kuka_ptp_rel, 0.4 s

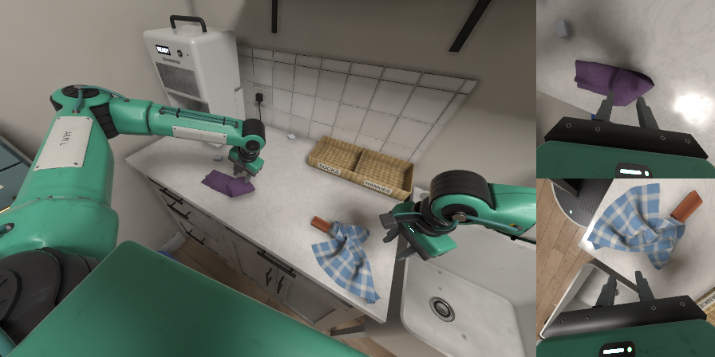R joints 103 51 -106 131 -89 80 -49, 428 -194 123, 1 1 -100, 79 61 1, 35. L joints 100 50 -110 114 79 -90 55, 535 301 92, 5 31 -95, -14 -94 -31, 41. Torso joints 699. Base. Head 22 46. Camera 130 31 576, 64 26 -72, 37 -93 0

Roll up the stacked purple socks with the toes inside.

L: PTP_REL {A1 -0.32, A2 0.56, A3 -0.36, A4 1.11, A5 -1.72, A6 1.06, A7 -3.56}
